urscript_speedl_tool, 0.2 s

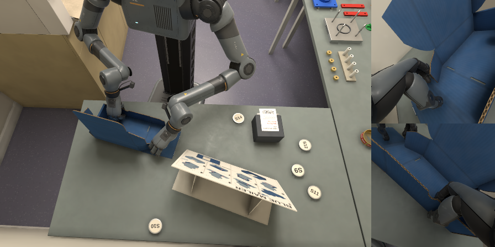R -325 1002 508, 3 98 18, -15 18 -97, 0, tips 17 38 123, 24 52 123, 6 51 123, -13 49 121. L -134 992 349, -16 99 6, 64 6 76, 49, tips 17 -15 124, 27 -81 125, 6 -79 124, -16 -80 121. Base. Camera 1020, -1 91 41, 100 1 0

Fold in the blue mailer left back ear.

speedl(in_tool([0.000, 0.000, 0.000, 0.00, 0.00, 0.00]), a=5) # right
rq_move(254) # right
set_thumb([0.000, 0.000, 0.000]) # right
set_index([0.000, 0.000, 0.000]) # right
set_middle([0.000, 0.000, 0.000]) # right
set_ring([0.000, 0.000, 0.000]) # right
speedl(in_tool([0.015, 0.021, -0.003, 0.15, -0.03, 1.04]), a=5) # left
rq_move(128) # left
set_thumb([0.000, 0.000, 0.000]) # left
set_index([0.000, 0.000, 0.000]) # left
set_middle([0.000, 0.000, 0.000]) # left
set_ring([0.000, 0.000, 0.000]) # left
set_base([0.000, 0.000, 0.00])
